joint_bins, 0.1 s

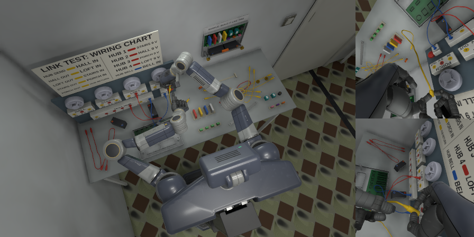R joints -4 96 -55 38 78 -92 -21, 595 55 393, -12 -14 -98, 44 88 -18, 0, tips 18 34 106, 19 55 108, 7 45 62, -10 43 56, -22 42 50. L joints 34 105 -79 116 60 -73 -90, 524 51 415, 99 -13 -6, 9 24 97, 17, tips 15 -25 124, 15 -70 125, 6 -44 74, -9 -40 66, -22 -39 60. Torso joints 690. Base. Camera 11 177 1474, 35 -9 -93, -32 -95 -3

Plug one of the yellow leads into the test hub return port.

128 128 128 128 128 128 128 1 128 128 128 128 128 128 128 128 128 128 128 128 128 128 128 129 126 125 124 126 129 126 45 128 128 128 128 128 128 128 128 128 128 128 128 128 128 128 128 128 128 128
